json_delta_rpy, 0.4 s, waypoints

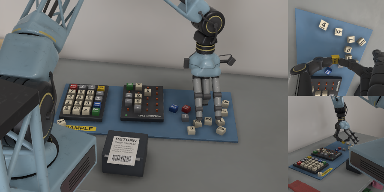R 741 -192 65, -12 -6 -99, -86 -50 13, 16, tips 0 -22 158, 30 113 166, 0 17 160, -30 114 165. Camera -520 -524 998, 75 32 -58, 41 -91 3

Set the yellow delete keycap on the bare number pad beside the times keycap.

{"arm": {"position": {"x": -30.4, "y": 59.7, "z": 14.8}, "rotation": {"roll": -0.2, "pitch": 0.3, "yaw": 47.1}, "grip": 0.00, "thumb": {"thumb_x": 0.0, "thumb_y": 6.5, "thumb_z": -2.5}, "index": {"index_x": 0.0, "index_y": -8.9, "index_z": 5.5}, "middle": {"middle_x": 0.0, "middle_y": -10.5, "middle_z": -4.9}, "ring": {"ring_x": 0.0, "ring_y": -10.2, "ring_z": 6.3}}}
